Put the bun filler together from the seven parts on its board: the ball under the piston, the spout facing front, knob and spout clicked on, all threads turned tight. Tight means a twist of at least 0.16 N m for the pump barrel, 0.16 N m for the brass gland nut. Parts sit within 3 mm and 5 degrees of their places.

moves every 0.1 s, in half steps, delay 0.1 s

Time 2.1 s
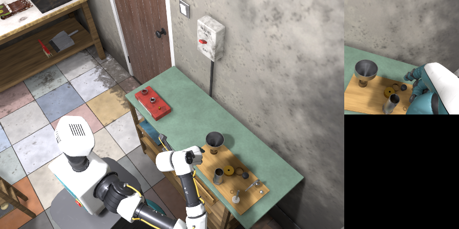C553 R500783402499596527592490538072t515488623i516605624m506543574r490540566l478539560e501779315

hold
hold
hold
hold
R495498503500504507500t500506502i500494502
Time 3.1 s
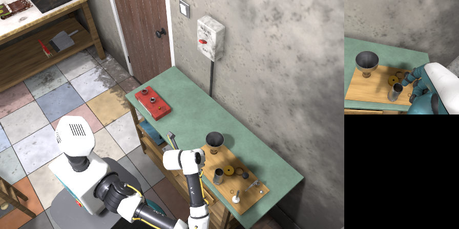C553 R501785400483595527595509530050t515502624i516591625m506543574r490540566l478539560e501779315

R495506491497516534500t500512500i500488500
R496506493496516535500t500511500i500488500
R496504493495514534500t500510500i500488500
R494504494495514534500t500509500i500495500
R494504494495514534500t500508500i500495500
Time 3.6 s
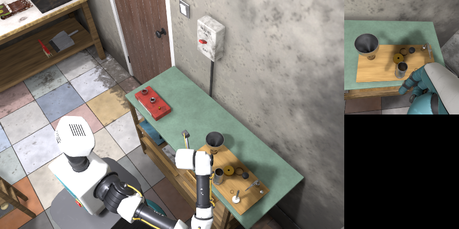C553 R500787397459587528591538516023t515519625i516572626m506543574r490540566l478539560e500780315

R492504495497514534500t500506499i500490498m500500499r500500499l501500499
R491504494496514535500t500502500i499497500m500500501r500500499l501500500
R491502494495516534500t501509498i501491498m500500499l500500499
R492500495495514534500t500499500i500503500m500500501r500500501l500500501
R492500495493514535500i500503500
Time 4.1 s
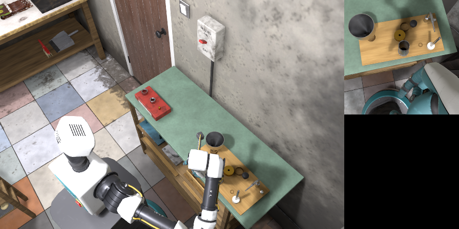C553 R497788395439572533577564504009t516529624i516564625m506543573r490540566l479539559e500782314

R491502496493514535500t499496501i499505501
R491502496493514535500
R491500496493514535500
R491500496492514533500l500500499
R491500496492514533500
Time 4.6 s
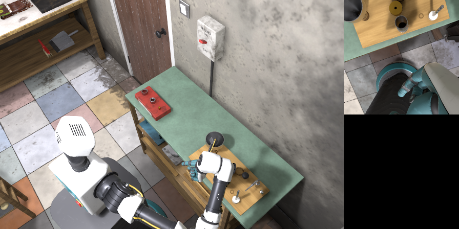C553 R495788393424552538553584491015t515525624i515568625m506543574r490540567l479539560e499785315

R491500496492514533500
R492498498493512535500
R492498498492512533500
R495500499493510527500
R496498500495508519500
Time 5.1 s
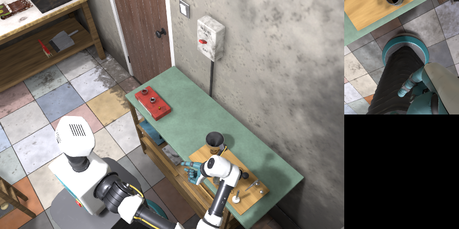C553 R493788392416531544525595480015t515525624i515568625m506543574r490540567l479539559e498787314

R497496502497504511500
R497496502
hold
hold
hold
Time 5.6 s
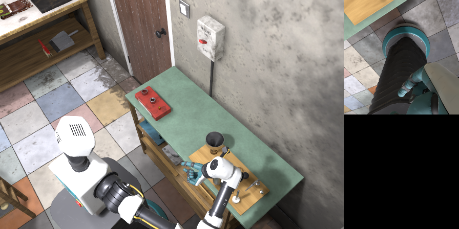C553 R493788392415526546518596478015t515525624i515568625m506543574r490540567l479539559e498788313

hold
hold
R496494505
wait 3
R496496500498502508500
R496498500494506518500
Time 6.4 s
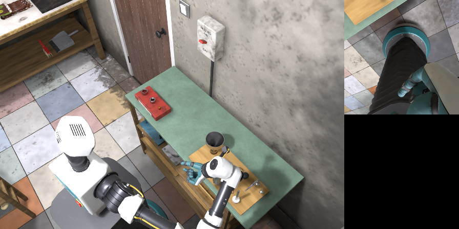C553 R492788392415526546518596478015t515525624i515568625m506543574r490540567l479539559e498789314

R496500500492510526500
R493500500490512534500
R492498498489512537500
R493498500489512537500
R494500501489512537500
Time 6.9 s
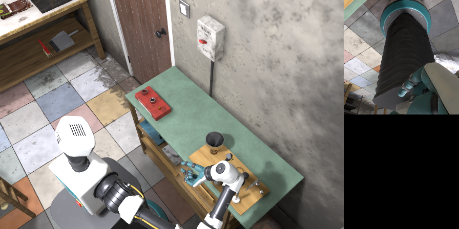C553 R491787392415507552490595470015t515525624i515568625m506543574r490540567l479539559e497791313

R494500501488512538500
R495500499487510536500
R496500500487510536500
R496500500488510538500
R497498502488512538500
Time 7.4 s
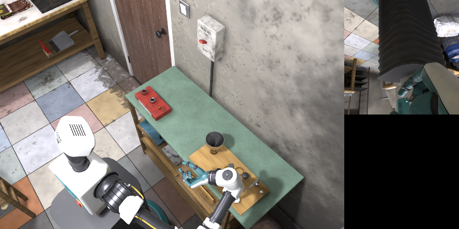C553 R491787392422487561457583464015t515525624i515568625m506543574r490540567l479539559e495794311

R497498502487510536500
R497498502487510536500
R498498504488510538500
R498498504488508538500
R500498504488508538500
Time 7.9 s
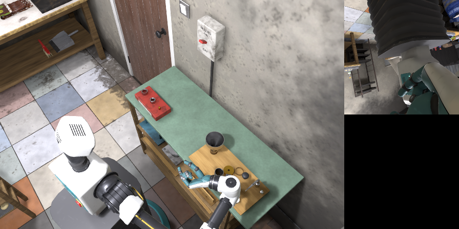C553 R491787393436470570430559461015t515525624i515568625m506543574r490540567l479539559e492796308

R503496505487508536500
R504496507487508536500
R504496507488508538500
R504496507488508538500
R507494508488508538500
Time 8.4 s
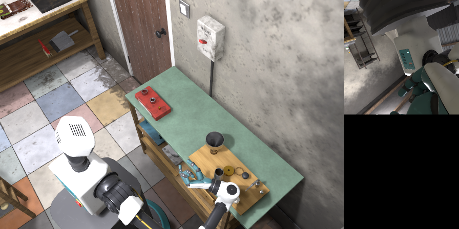C553 R493786394453460578412528461015t515525624i515568625m506543574r490540567l479539559e488801307

R510494508488508538500
R511496510488508538500
R510496508490506530500
R507496508493504523500
R503496505496504512500
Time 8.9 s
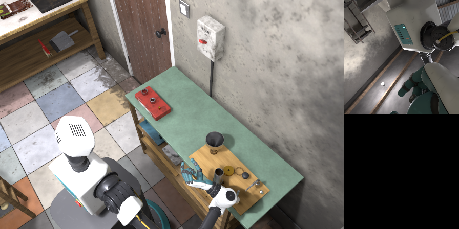C553 R496785396470456585406497465015t515525624i515568625m506543574r490540567l479539559e485802304

R499496503499502505500
R498496501
hold
hold
R502496503497502507500
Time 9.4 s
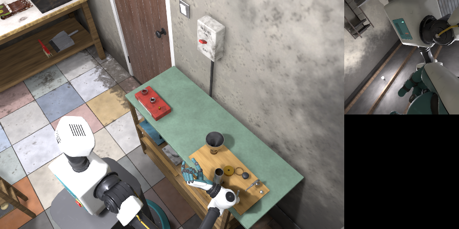C553 R497785396473456586406493466015t515525624i515568625m506543574r490540567l479539559e485802303

R506496506495502515500
R512496509492504526500
R519494512491506531500
R522494513488506535500
R524494513488506535500
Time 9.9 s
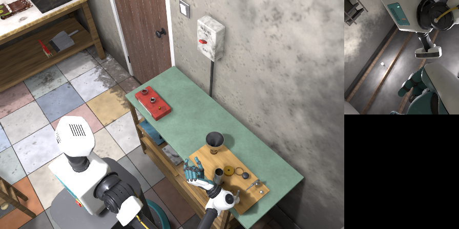C553 R501785398484457589408474470015t515525624i515568625m506543574r490540567l479539559e483804303

R525496515489508537500
R528496516489508537500
R531496516488506535500
R534498517490506534500
R536498518491508536500
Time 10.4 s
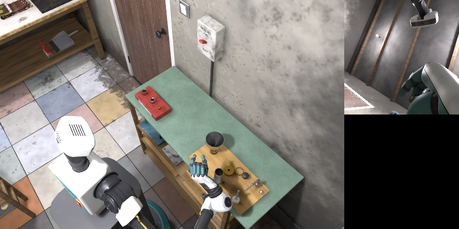C553 R509784402501464593420444479015t515525624i515568625m506543574r490540567l479539559e481805302

R537498519489508537500
R539500518488506535500
R542500519488506535500
R546502519488506535500
R546502519488506535500
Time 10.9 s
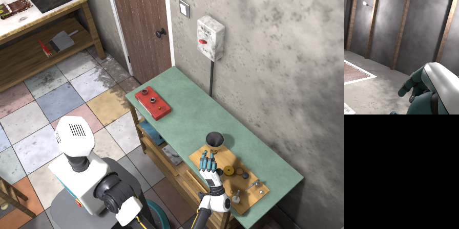C553 R520785406516475595441420489015t515525624i515568625m506543574r490540567l479539559e480808302

R549506519489508537500
R549506519488508535500
R551508518488508535500
R554508519487508536500
R555510518488508535500
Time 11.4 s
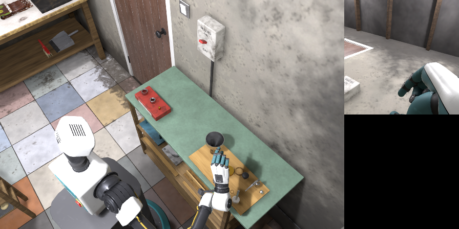C553 R534788410527491596469405500015t515525624i515568625m506543574r490540567l479539559e481809303

R556510515487508533500
R557514513487508533500
R554514512487508533500
R546512510491508528500
R533508508494506520500
